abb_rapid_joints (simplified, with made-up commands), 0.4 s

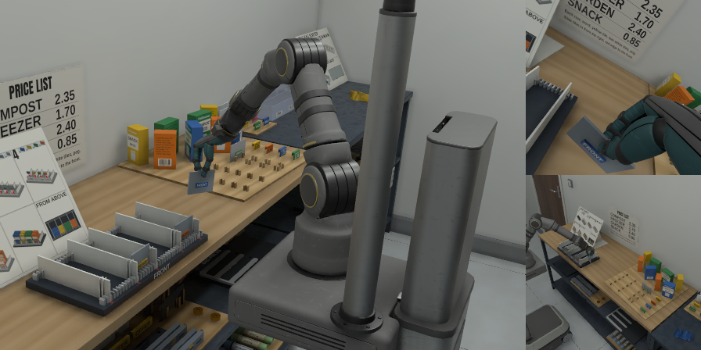R joints 38 31 -1 97 44 33 -52, 494 -243 154, -2 22 -97, 96 -26 -8, 0, tips 13 32 105, 17 43 104, 5 43 103. Torso joints 579. Base. Camera -300 1081 757, 40 -84 -36, -89 -45 6
MoveAbsJ [37.7,30.7,-1.4,97.1,43.8,32.9,-52.4], v10, fine, tool0;
g_MoveTo 0.0;
Set_thumb [12.5,31.8,104.7];
Set_index [17.2,43.5,104.2];
Set_middle [4.7,43.1,102.7];
Set_torso [578.5];
Set_base [0.0,0.0,0.0];

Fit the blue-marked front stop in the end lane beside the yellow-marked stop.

MoveAbsJ [36.6,27.2,0.8,99.3,38.1,31.2,-64.3], v40, fine, tool0;
Set_thumb [12.6,43.5,100.6];
Set_index [16.9,38.1,101.9];
Set_middle [4.4,38.3,100.1];
Set_base [0.0,0.1,0.0];
